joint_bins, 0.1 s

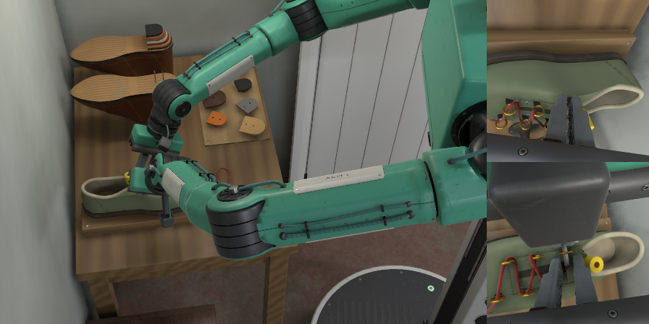R joints 49 22 -66 70 56 -51 112, 720 -70 130, 35 39 -85, 86 22 45, 14. L joints 77 10 -121 67 61 -25 3, 713 -32 125, 43 -36 -83, 90 21 38, 4. Torso joints 850. Base. Camera 414 937 1450, 5 -63 -78, -100 -8 0

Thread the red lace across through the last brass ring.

128 128 128 128 128 128 128 42 128 128 128 128 128 128 128 0 128 128 128 128
